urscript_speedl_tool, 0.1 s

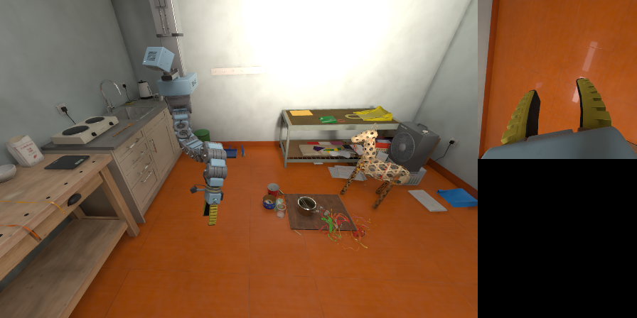R -165 682 569, -21 90 -39, -44 27 85, 67. Base. Camera 1588, -2 54 84, 100 4 0

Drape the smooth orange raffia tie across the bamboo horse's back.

speedl(in_tool([0.000, 0.000, 0.000, 0.00, 0.00, 0.00]), a=5)
rq_move(72)
set_base([-0.012, -0.311, -0.44])
